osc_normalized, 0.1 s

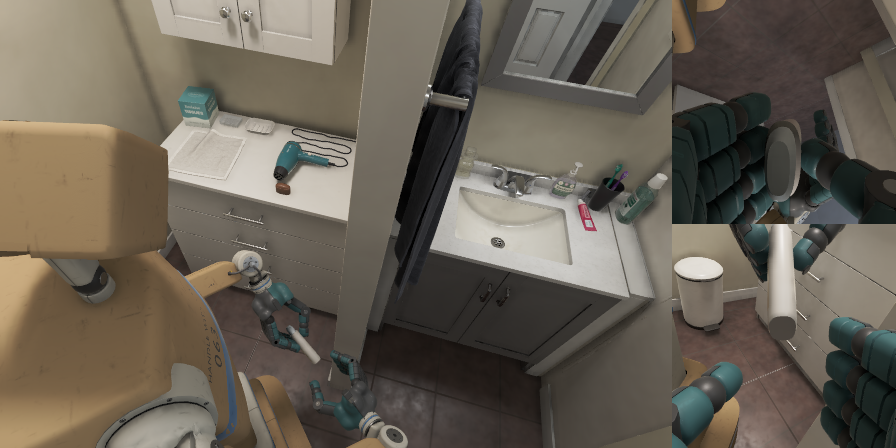R 345 -41 764, -11 92 -37, 96 19 18, 69, tips 0 -49 180, 43 46 183, 14 46 183, -14 46 183, -43 46 183. L 302 95 821, 21 -68 -71, 98 16 14, 20, tips 0 25 180, 43 -21 184, 14 -21 184, -14 -21 184, -43 -21 184. Camera 139 -339 1916, 34 53 -78, 87 -49 5

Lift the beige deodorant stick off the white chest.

[-0.001, 0.000, 0.002, 0.000, 0.000, 0.000, 0.10, 0.000, 0.000, 0.000, 0.000, 0.000, 0.000, 0.000, 0.000, 0.000, 0.000, 0.000, 0.000, 0.000, 0.000, 0.000, 0.005, 0.006, -0.005, 0.000, 0.000, 0.000, 0.93, 0.000, 0.000, 0.000, 0.000, 0.000, 0.000, 0.000, 0.000, 0.000, 0.000, 0.000, 0.000, 0.000, 0.000, 0.000]
